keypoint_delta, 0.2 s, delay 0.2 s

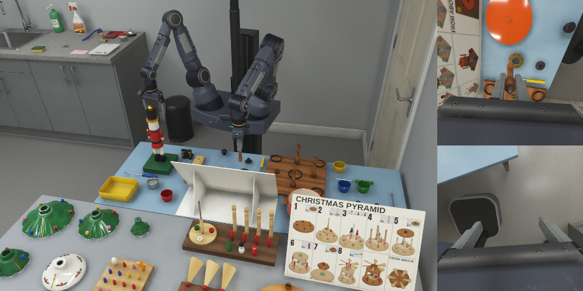R -424 1011 1822, 0 100 0, -89 0 45, 110. L 38 969 1357, 0 100 0, 19 0 98, 17. Base. Camera 1902, -4 58 82, 100 6 0

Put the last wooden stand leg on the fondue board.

R500500500500500500500500500 L605513500481501481519501522
